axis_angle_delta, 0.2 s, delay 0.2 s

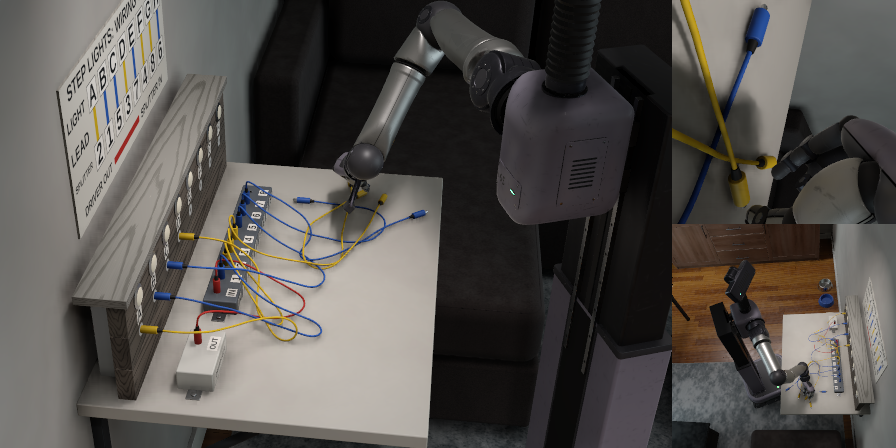R 219 -491 35, -51 -35 -79, 50 -87 6, 15, tips 12 20 104, 13 58 106, 6 37 62, -8 34 55. Base. Camera 782 1289 1213, -23 -79 -57, -96 27 2

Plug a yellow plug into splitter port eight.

position: -0.1 0.4 -2.1; rotation: -0.12 0.15 0.98 2.2; gripper: 0.8; thumb: 0.1 0.5 0.0; index: 0.0 -0.4 0.0; middle: 0.0 0.0 0.0; ring: 0.0 0.0 -0.1
base: 0.0 0.0 0.0
